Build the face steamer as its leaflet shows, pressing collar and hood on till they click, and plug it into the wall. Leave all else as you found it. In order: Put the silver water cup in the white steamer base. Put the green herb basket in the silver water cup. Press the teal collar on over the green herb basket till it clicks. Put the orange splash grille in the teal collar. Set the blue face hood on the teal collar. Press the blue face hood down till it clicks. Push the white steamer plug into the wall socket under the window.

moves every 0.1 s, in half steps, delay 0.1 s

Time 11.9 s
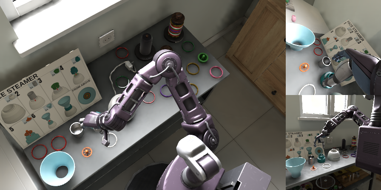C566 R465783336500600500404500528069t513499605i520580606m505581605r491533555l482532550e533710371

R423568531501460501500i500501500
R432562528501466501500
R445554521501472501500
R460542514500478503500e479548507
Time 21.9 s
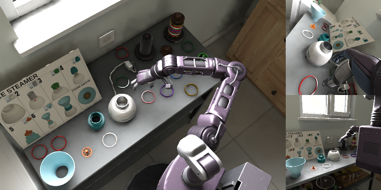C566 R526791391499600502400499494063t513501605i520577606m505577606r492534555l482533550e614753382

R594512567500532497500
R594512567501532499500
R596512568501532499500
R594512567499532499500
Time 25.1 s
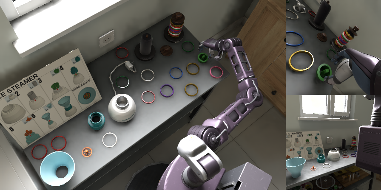C566 R603809446501600500433500575040t513512605i520566606m505565606r492534555l482533550e631768364

R499530499t500503500i500496500
R497524497t500499500i500499500
R497514497t500512498i500493499m500494498r500500499
R499506499t500502500i500499500m500500499r500500501
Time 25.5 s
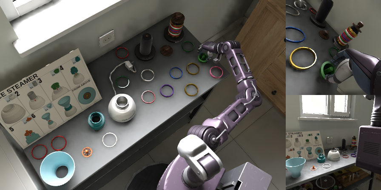C566 R603814446500600499433500575032t513516604i520561605m505560605r492534555l482533550e630769364

Rm500502500r500500501
hold
hold
Rt500505500i500494500m500495500
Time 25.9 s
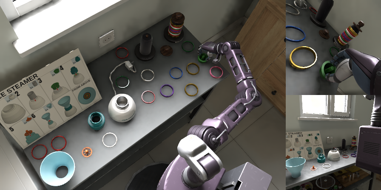C566 R603815446500600499433500575033t513517605i520562606m505562605r492533556l482533550e630769364

Rt500506500m500495500
Ri500494500m500495500
Rt500505500i500494500m500495500
Rt500505500i500494500m500495500
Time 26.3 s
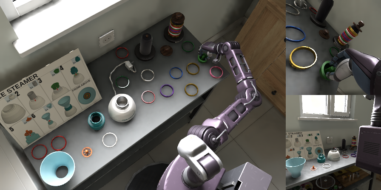C566 R603815446500600499433500575020t513523605i520554606m505556605r492533556l482533550e630769364

Ri500493500m500495500
Rt500505500i500493500m500495500
Rt500505500i500493500m500495500
Rt499505500i500494499m500495500
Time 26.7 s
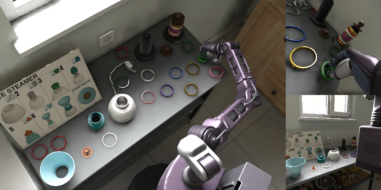C566 R603815446500600499433500575007t513528605i520546606m505550605r492533556l482533550e630769364

Rt500501500i500497499m500495500
Rt500505498i499496499m500498499r500500499
Rt501511496i499496498m500497497r500500498l500500499
Rt501513496i498495498m500496497r500500497l500500498
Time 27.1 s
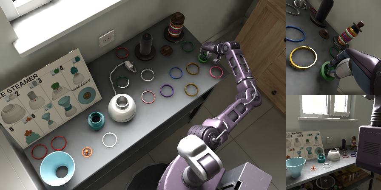C566 R603815446500600499433500575004t513529605i520543606m505548605r492533555l482533549e630769364

hold
R493488496500498500500i499495498m499494497r500500497l501500498
R486470491500494500500m499493497l501500498
R469458480500488500500r500500498
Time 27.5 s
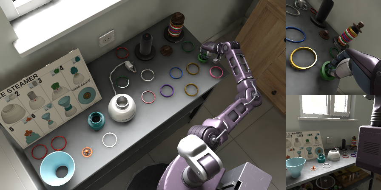C566 R602812445500600499432500573002t513531604i520542605m505549605r492533552l483533547e630768364

R448454464500480500500r500500498l500500498
R428454450500476500500t501511496m500492497r500500498l500500498e507502490
R416456440500472500500m500492496r499500498
R408460436500470500500r499501498l500501499
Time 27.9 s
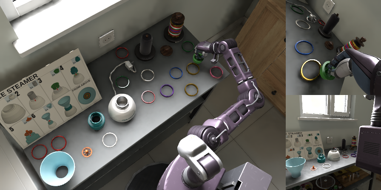C566 R589803436500600500422500562001t513532604i521541605m505549606r492533549l483533545e632768362

R404464434500468500500
R403466433500468500500e499476510
R403468433499468501500r500501499l500501499
R401470432499468501500
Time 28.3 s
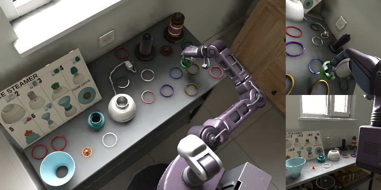C566 R571796423501600500410500544001t513531604i521541605m505549605r492534548l482534544e632764364

R403472433499468501500
R400472433499468501500
R400474433499468501500e470482538
R401476432499468501500e463480542
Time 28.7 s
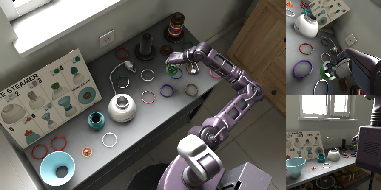C566 R551791410500600500403500523001t513531604i521541605m505549605r492535547l482535543e628760370

R403478433500468500500e457478545
R403478433500470500500
R401478432500470500500
R401480432499468501500
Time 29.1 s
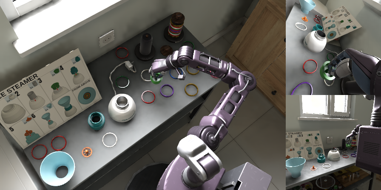C566 R532787397501600500400501502001t513531604i521541605m505549605r492535547l482535543e617754380

R401482432499468501500
R403484430499468501500
R404488432500470500500
R410492437500472500500e411458532
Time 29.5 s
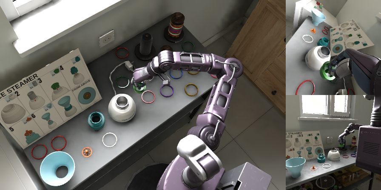C566 R513784383501600500402501480001t513531604i521541605m505549605r492535547l482535543e600745389

R418496443499474501500e416462524
R435500454500480503500i498498499m500491495r500501499
R456510467501486501500
R473512479500490500500
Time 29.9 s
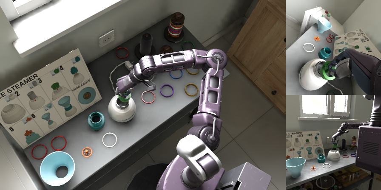C566 R499784374501600500406501466002t513531604i520542605m506549605r492535547l482535543e586739393

Rt502511496m499492496r500501500
hold
Rt501508497i500499500m499493497
Rt501507498
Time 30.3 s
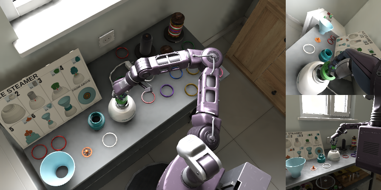C566 R498785373501600499407500463002t513531604i520543605m505549605r492536547l482535543e584739393

Ri500498500m500492497
Ri499497499
hold
R503500497t499509497
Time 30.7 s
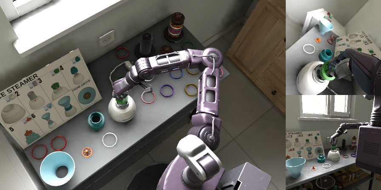C566 R498785373501600500407500463002t514531604i520542605m506548605r492536547l482535543e584739393

hold
hold
hold
R499504496499500501500t500510496m499492496
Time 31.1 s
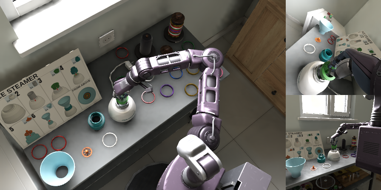C566 R498785373501600500407500463002t514531604i520542605m506548605r492536547l482535543e584739393

R500508494496500504500
R501514496
R500516497t500510497
R500522497t500511497
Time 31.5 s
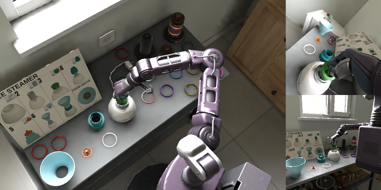C566 R498788372499600498407498463002t514531604i520543605m505548605r492536547l482535543e585741393

R500526497
R500524497
R500520497t499511496i499497499
hold
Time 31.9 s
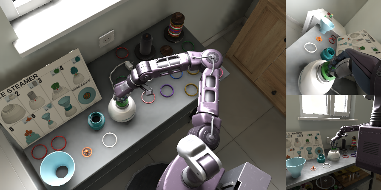C566 R498792372499600498407498463002t514531604i520543606m505548605r492536547l482535543e585742393

hold
hold
Rt500506498i500498499m500496498
Rt501500500i500501500m500499500
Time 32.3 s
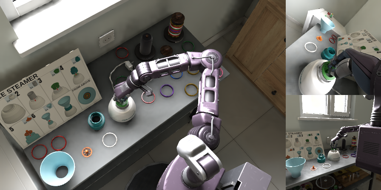C566 R498793372499600498407498463002t513531604i520543605m505549605r492536547l482535543e585742393

Rt500498500i500502500m500502500
Rt500496500i500504500m500504500
Rt499490500i500514500m500510500r500500501l500500501
Rt499479500i500526499m500522499r500497503l500499503
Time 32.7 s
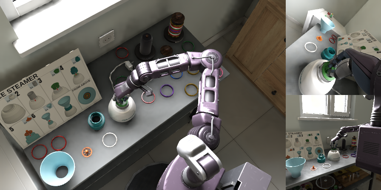C566 R498793372499600498407498463013t513526605i520548605m505554605r492536547l482535543e585742393

Rt499471500i500533500m500529500r500498505
Rt500478500m500520500r500499503l500499504
Ri499511500m500509500r500500502
Rr500500502l500500502
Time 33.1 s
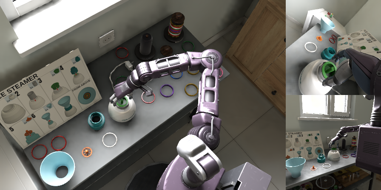C566 R498793372499600498407498463069t513499605i520580606m505581605r492534552l482534548e585742393

R499488499
R499470499r500500502l500500501
R489456491500506500500r500500502
R470450481500512500500r500500502l501499502
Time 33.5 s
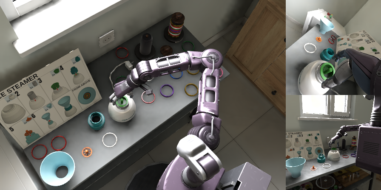C566 R498788372499600497406498465070t513498605i519580606m505581605r492534554l481534549e584741393

R446466469501520499500e445464501
R422500459501524499500e415462499
R414530453501526499500e401476497
R414546453501524499500
